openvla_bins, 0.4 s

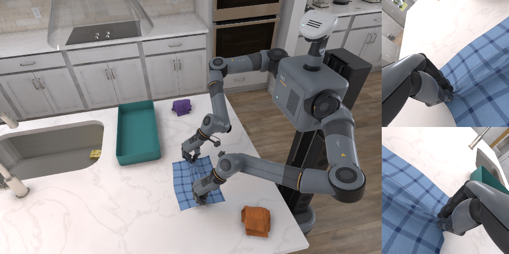R 3 156 1134, 4 75 66, -98 17 -13, 0, tips 16 35 124, 24 49 125, 6 51 125, -13 47 121. L 46 286 985, 6 76 65, 98 -17 12, 0, tips 15 -36 125, 24 -50 125, 6 -50 126, -13 -48 121. Base. Camera 899, -5 -75 -66

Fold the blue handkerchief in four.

127 114 113 128 128 128 0 128 128 128 128 128 128 128 128 128 128 128 128 126 113 118 128 128 128 0 128 128 128 128 128 128 128 128 128 128 128 128 128 128 128
